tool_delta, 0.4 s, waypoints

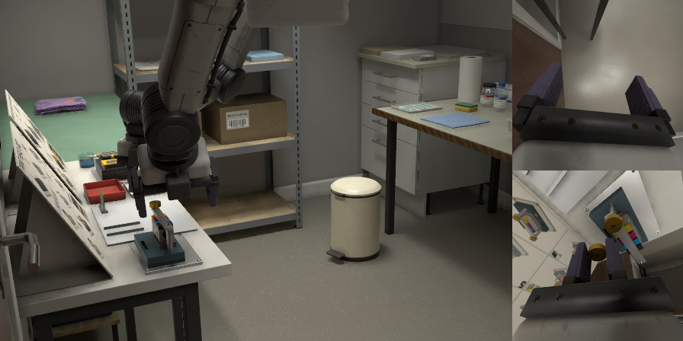R -269 452 1362, -9 99 -4, 99 9 -12, 25. L -131 328 924, -8 83 55, 97 -5 22, 94. Base. Camera 601, -1 30 95, 100 4 0

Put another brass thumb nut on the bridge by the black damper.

R428564496489502428476 L501500500 B500500500
